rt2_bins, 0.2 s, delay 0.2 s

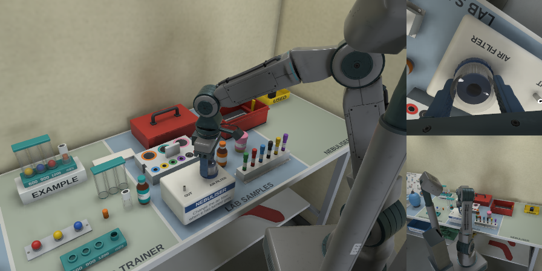R 290 388 118, 0 0 -100, -93 37 0, 52. Camera -427 446 736, 82 -5 -57, -5 -100 1

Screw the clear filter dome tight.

0 129 126 128 128 129 44 160
